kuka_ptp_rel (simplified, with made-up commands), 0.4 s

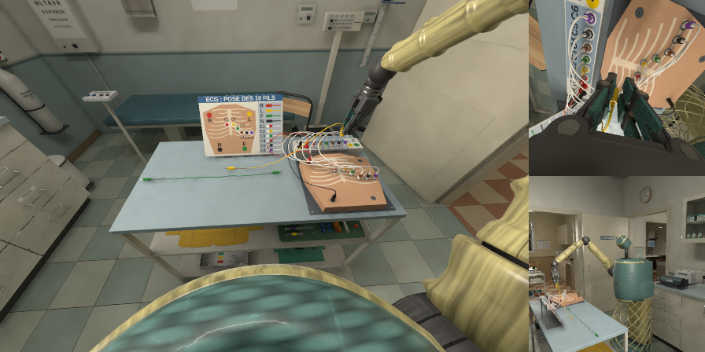R joints 151 27 -5 96 -14 -52 -95, 733 -455 1041, 2 16 -99, -100 7 -1, 14. Torso joints 603. Base. Head -8 47. Camera 129 -12 1451, 68 -9 -73, -14 -99 0

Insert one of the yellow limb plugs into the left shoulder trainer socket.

PTP_REL {A1 -1.63, A2 11.27, A3 -2.83, A4 -8.68, A5 5.00, A6 -7.69, A7 -12.66}
GRIP(0.2)
SET_torso({t1 1.3})
